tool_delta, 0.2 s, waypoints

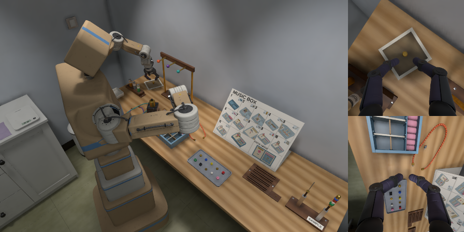R 35 930 868, 16 97 18, 72 -24 65, 12, tips 0 -15 146, 0 14 146. L -205 1004 1498, 6 91 40, 99 0 -14, 30, tips 0 23 146, 0 -23 147. Base. Camera 1069, -3 69 73, 100 4 0

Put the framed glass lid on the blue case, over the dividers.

R438484510495491499501t500499500i500500500 L500500500500500500499t500500499i500500500 B500500500
